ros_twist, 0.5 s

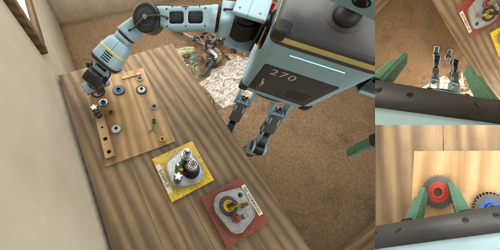R 266 -820 795, -26 -42 -87, -85 53 0, 41. L 395 177 1181, 0 0 -100, 0 -100 0, 110. Base. Camera 724 -252 1624, -47 -9 -88, -34 93 9

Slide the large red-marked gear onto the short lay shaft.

right_twist: {linear: {x: 0.000, y: 0.000, z: -0.003}, angular: {x: 0.00, y: 0.00, z: 0.00}}
right_gripper: {position: 0.003}
left_twist: {linear: {x: 0.000, y: 0.000, z: 0.000}, angular: {x: 0.00, y: 0.00, z: 0.00}}
left_gripper: {position: 0.110}
cmd_vel: {linear: {x: 0.000, y: 0.000}, angular: {z: 0.000}}
